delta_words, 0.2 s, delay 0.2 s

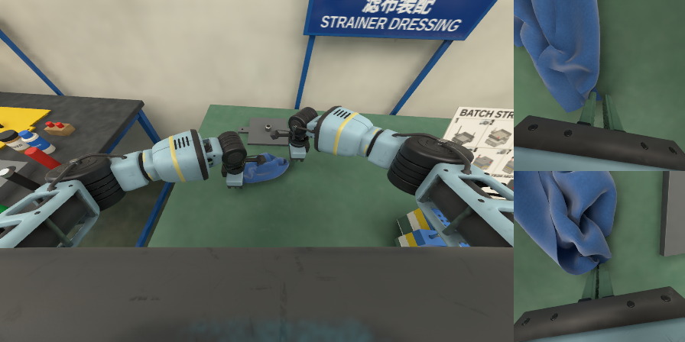R 144 555 440, -1 100 0, 2 0 100, 2. L -67 551 332, 1 100 5, -2 5 -100, 14. Base. Head 0 54. Camera 568, 0 81 58, 100 0 0

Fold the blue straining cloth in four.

R down 4 near 1 tipaway 0 open 1 L left 2 away 5 tipaway 2 close 9 B500500500 E500500
